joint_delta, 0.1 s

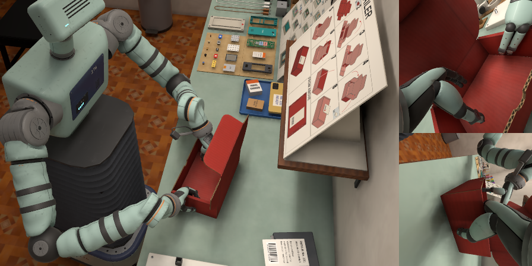R joints 35 47 -25 107 96 -66 -52, 517 -144 827, 50 17 -85, -13 98 12, 6, tips 12 34 104, 17 52 105, 4 52 104. L joints 50 16 -33 106 53 -110 70, 523 3 855, 3 -4 -100, -94 34 -4, 69, tips 12 1 105, 17 -80 106, 4 -80 105. Torso joints 194. Base. Camera 771 -734 1935, -24 60 -76, 93 36 -1

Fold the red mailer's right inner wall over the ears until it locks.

R499500500500500501499502t500499500i500501500m500501500 L514499550557582373559512t501509499i500492499m500490500 B500500500
